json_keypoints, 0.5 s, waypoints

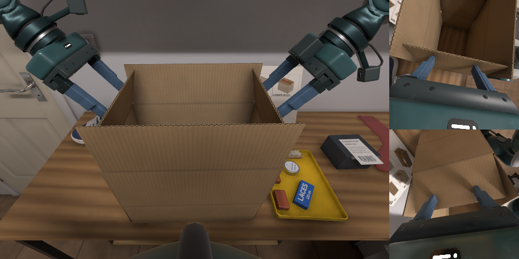R 434 -166 348, 1 58 -81, -100 1 -1, 88. L 430 171 350, 0 -58 -81, -100 1 -1, 88. Base. Head 0 42. Camera 113 0 546, 74 0 -67, 0 -100 0
{"right": {"points": [432.7, -235.6, 446.0, 488.1, -166.4, 348.7, 380.0, -165.1, 348.2]}, "left": {"points": [429.6, 240.7, 448.2, 375.6, 171.6, 350.0, 483.8, 170.5, 350.9]}, "base": [0.0, 0.0, 0.000], "head": [0.000, 0.734]}

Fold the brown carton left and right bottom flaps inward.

{"right": {"points": [433.2, -202.5, 437.5, 486.3, -135.3, 337.6, 378.2, -135.6, 338.4]}, "left": {"points": [427.7, 205.9, 439.3, 375.2, 138.1, 339.4, 483.4, 138.8, 340.7]}, "base": [0.2, -0.1, 0.000]}
